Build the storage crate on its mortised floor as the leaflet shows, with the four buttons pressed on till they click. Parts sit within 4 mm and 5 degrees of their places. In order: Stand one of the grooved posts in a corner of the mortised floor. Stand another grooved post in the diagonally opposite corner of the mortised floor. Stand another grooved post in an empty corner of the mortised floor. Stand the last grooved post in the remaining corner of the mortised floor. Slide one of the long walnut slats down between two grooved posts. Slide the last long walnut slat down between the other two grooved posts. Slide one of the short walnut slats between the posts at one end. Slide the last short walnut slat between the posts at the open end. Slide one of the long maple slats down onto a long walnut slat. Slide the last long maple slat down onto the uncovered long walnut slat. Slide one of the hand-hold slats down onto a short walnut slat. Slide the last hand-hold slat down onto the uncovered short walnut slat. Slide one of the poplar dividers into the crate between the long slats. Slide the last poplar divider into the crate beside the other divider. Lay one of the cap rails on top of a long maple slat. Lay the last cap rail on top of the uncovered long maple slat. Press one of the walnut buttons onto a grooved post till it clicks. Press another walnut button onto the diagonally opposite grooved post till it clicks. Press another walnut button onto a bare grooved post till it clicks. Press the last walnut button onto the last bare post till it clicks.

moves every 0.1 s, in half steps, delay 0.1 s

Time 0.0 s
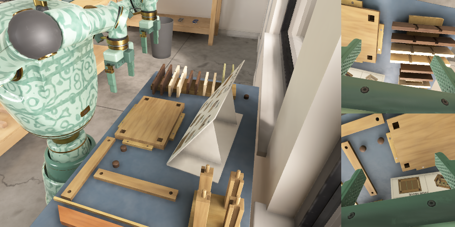C537 R456607434500600500536500593110e431542367 L475608519501600500536500593110e450577583

hold
B500499504
B502498514
B503495528
R500500500 L500500500 B505493542
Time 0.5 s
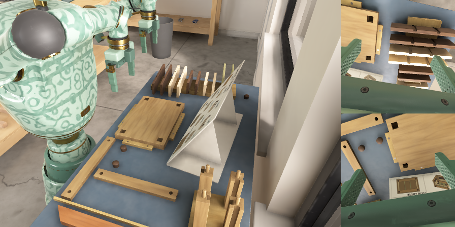C537 R457607436500600500532500595110e436542368 L473608522501600500532500595110e446577585

B506491555
B507490566
B508489572
B509488577
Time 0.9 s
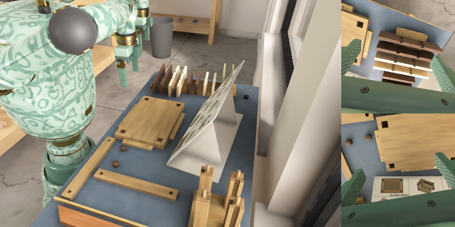C537 R462607447500600500515500599110e453542376 L462608534501600500514500599110e424577591

B509487577
B509487575
B508488570
B507490563
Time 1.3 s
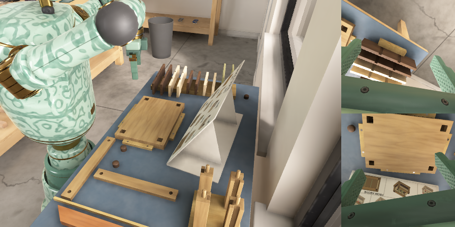C537 R466607460500600500493500600110e472542389 L447608545501600500493500600110e398577592

B506492553
B504494540
B503496526
hold
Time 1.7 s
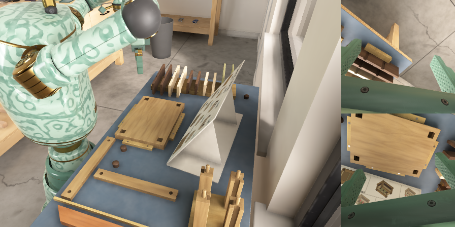C537 R466607468500600500481500598110e481542398 L437608550501600500481500598110e383577591

hold
hold
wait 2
R502500501
R504500505504500498500
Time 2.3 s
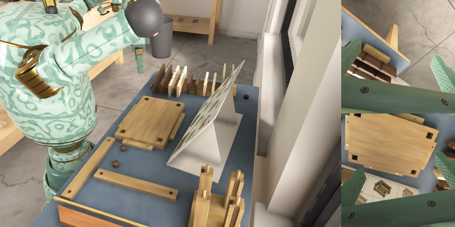C537 R466607468500600500481500598110e482542399 L437608550501600500480500598110e382577591

R509498511509500494500
R517496518511500491500e498494496
R522496524515500488500e495490497
R527494532520500484500e496490492
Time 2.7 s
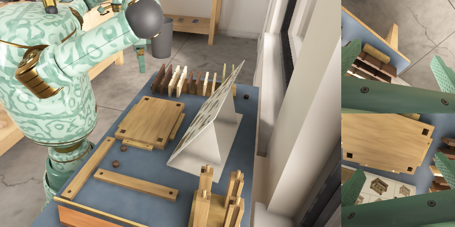C537 R468607470504600505481496598110e482542398 L437608550501600500480500598110e382577591

R532490538524498482500e498494489
R538484544528496480500e497492491
R542478549533494476500e496492488
R541468554536490474500e494490487
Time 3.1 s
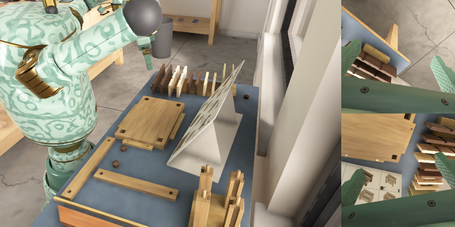C537 R475605478515597521478483596110e481540397 L437608550501600500480500598110e382577591

R541460558538484472500e494490487
R536450562540480469500e493488486
R529440565544474467500e492488487
R519432563542468465500e492488483
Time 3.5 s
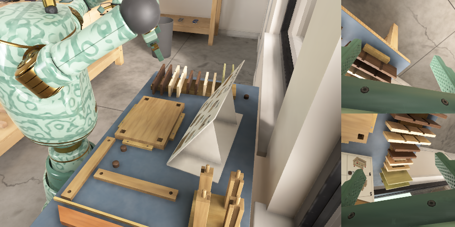C537 R483597490529583547464464586110e479538395 L437608550501600500480500598110e382577591

R506426559541462463500e492488483
R490422556541456460500e492490483
R471422548536450459500e492490483
R454428537530444458500e490488482
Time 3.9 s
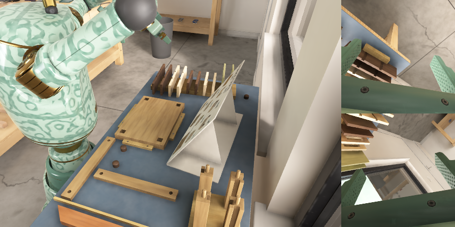C537 R485583503531557576434456560110e478535392 L437608550501600500480500598110e382577591

R437438526527440456500e492490480
R425452513520436456500e493492481
R415468499513434456500e493492481
R411488482506432454500e492490480
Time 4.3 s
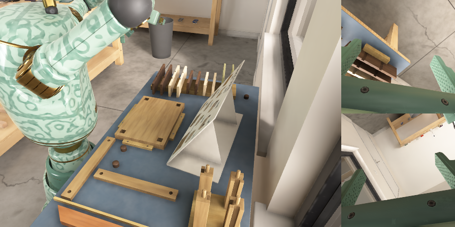C537 R471570509505534594404477513110e475532388 L437608550501600500480500598110e382577591

R411510465499430454500e490492482
R416530449492432454500
R428548438485436454500e489490483
R442558428478438454500e488488485
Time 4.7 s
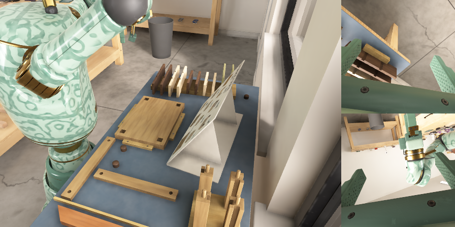C537 R454573501472539588406509466110e473530384 L437608550501600500480500598110e382577591

R461568417472442455500e488488485
R480572410469448456500e488490485
R496574404467452456500e487490487
R512570405464458457500e488490490
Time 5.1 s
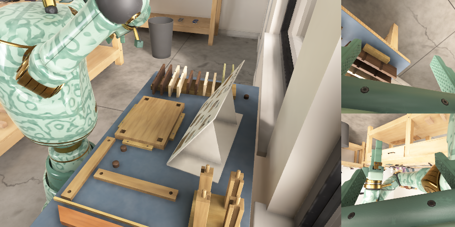C537 R447585486459562567429525434110e471528381 L437608550501600500480500598110e382577591

R527562405461464457500e488490490
R536552409462470460500e489490491
R543542413465474462500e488490492
R547534421465480465500e490490493
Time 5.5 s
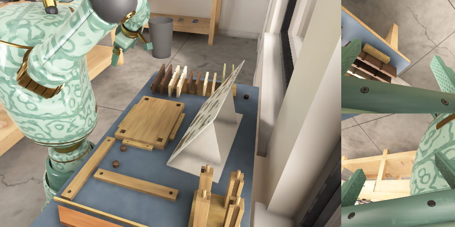C537 R452598467467586538457522412110e469527378 L437608550501600500480500598110e382578591

R547526428469484467500e492492494
R547518435471488471500e492492494
R543512442474490473500e492494497
R539506452477494477500e494494498
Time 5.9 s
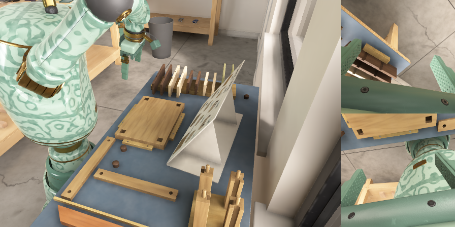C537 R463604451486598513473509404110e467526376 L437608550501600500480500598110e382577591

R533502462482496481500e494494498
R524500470487496487500e496496499
R516500479491496489500e498498499
R509500489e499498502
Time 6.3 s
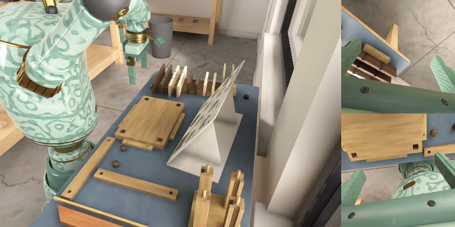C537 R469605444497600502477502403110e467525375 L437608550501600500480500598110e382577591

hold
hold
hold
R507498486500500500460
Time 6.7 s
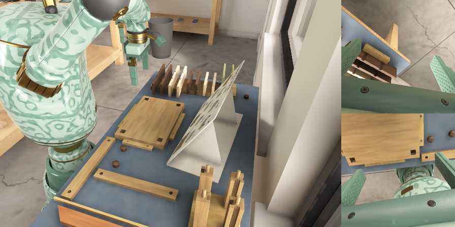C537 R470605442500600500478500402110e466525375 L437608550501600500480500598110e382577591

R516498468500500500460
R532500444500500500460e495524442
R546500423e495540420
R553502408e494556407
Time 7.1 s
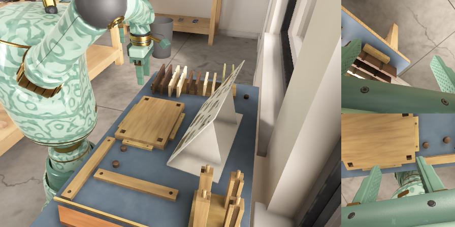C537 R475605435500600500478500402056e466527369 L437608550501600500480500598110e382577591

R556502405e489560411
R556502405e482558419
R557500403497502501500e478558428
R558498402e474550437
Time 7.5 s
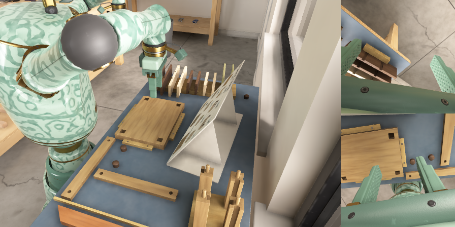C537 R488605413500600501478501402056e462542346 L437608550501600500480500598110e382577591

R557496403e475546447
R557494403e476546453
R555496402e478542461
R557500403e479534470
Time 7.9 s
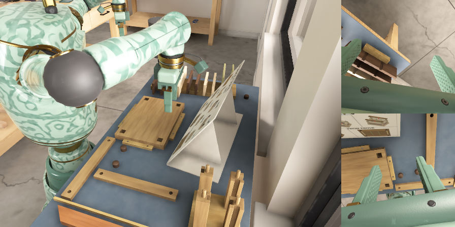C537 R498604396499600501478501403056e458549338 L437608550501600500480500598110e382577591

R557506403e485534476
R557512403e488526482
R556520405
R553528408
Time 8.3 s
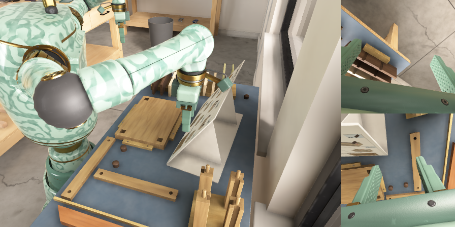C537 R510606376499600501477501403056e454556332 L437608550501600500480500598110e382577591

R551536416e506530494
R542540429e507524497
R531542446e504518498
R519532467e503510499
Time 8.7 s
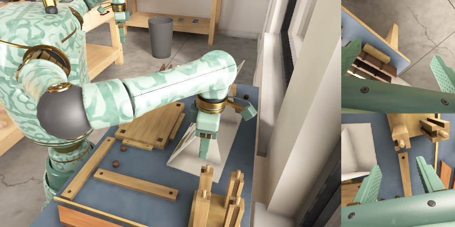C537 R520614361499600501477501403056e454561331 L437608550501600500480500598110e382577591

R508524484e501510498
R502512497e503508499
R500504500498500499500e498502499
hold
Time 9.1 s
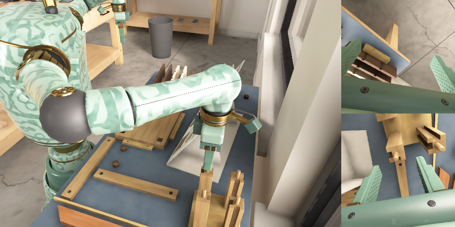C537 R521618358500600500477500403056e455563331 L437608550501600500480500598110e382577591

R500498500
R500502500
R500512500
R501526503
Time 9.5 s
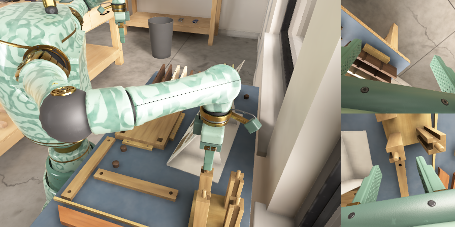C537 R522619358500600500477500403056e455563331 L437608550501600500480500598110e382577591

R499548504501500498500
R501564506
R501570503
R502564501
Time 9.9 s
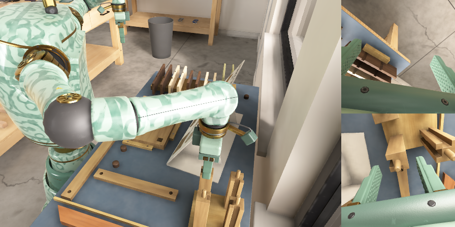C537 R522631359500600500477500403056e456567331 L437608550501600500480500598110e382577591

R500550500
R498536499
R498524499
R498518499
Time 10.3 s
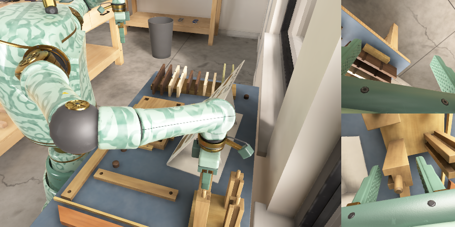C537 R522640359500600500477500403056e457570331 L437608550501600500480500598110e382577591

R500510500
hold
hold
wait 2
R498498499500500500460
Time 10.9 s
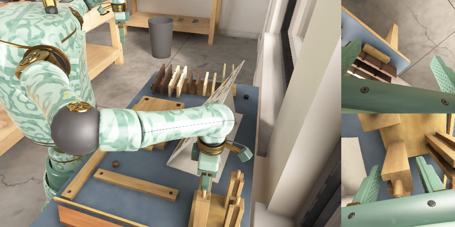C537 R522641359500600500477500403056e457571331 L437608550501600500480500598110e382577591

R498498499500500500460
R500500500500500500460
R500500500500500500490
R500498500500500500490
R500484500500500500490
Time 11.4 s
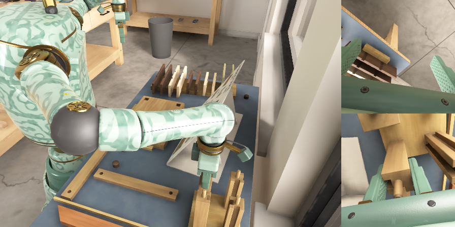C537 R522641359500600500477500403034e457571331 L437608550501600500480500598110e382577591

R499468502
R499456502
R496452502
R485454512
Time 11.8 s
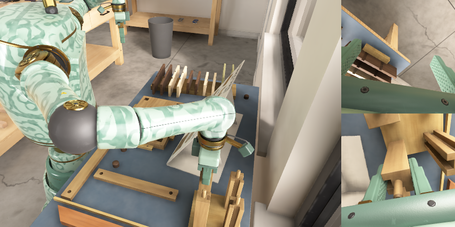C537 R522635359501600500477500403034e456568330 L437608550501600500480500598110e382577591

R466458526500502500500
R444454545500504500500
R431450560
R425450573501504503500
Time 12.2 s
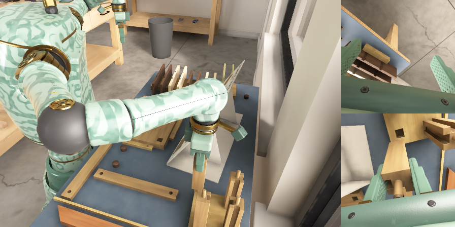C537 R516627364501600500476500403034e453568328 L437608550501600500480500598110e382577591

R425456580501504503500e493480500
R433466587502504501500
R438474598502504501500
R447490606501504503500
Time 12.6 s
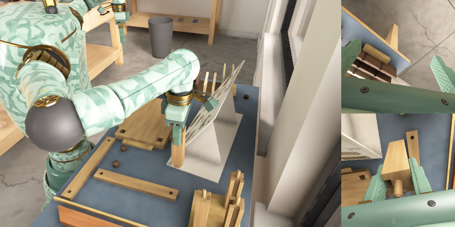C537 R501618379501600500474500404034e450564328 L437608550501600500480500598110e382577591

R456502610501504503500
R466514614502504501500
R470522614502504501500
R475532610e572488576
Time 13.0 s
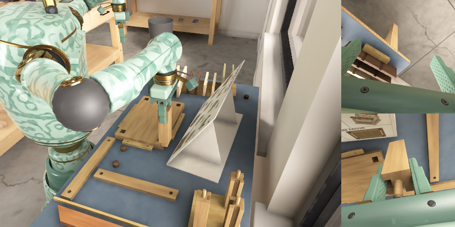C537 R491618404501600499470499405034e465559340 L437608550501600500480500598110e382577591

R479540604e568496578
R485550581
R488554554503502499500
R494546527
